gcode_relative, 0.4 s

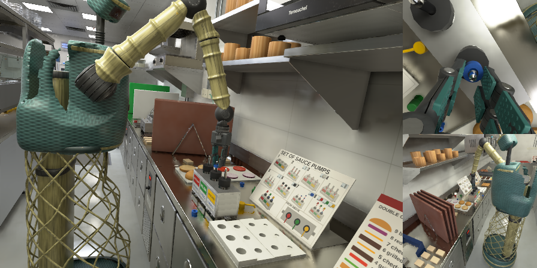R 626 -276 193, 0 0 -100, -72 70 0, 25. Base. Camera 241 -1396 544, 24 95 -19, 97 -23 11

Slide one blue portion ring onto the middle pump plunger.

G91 G1 X0.4 Y-0.5 Z-20.2 A0.0 B0.0 C0.0 S38.0
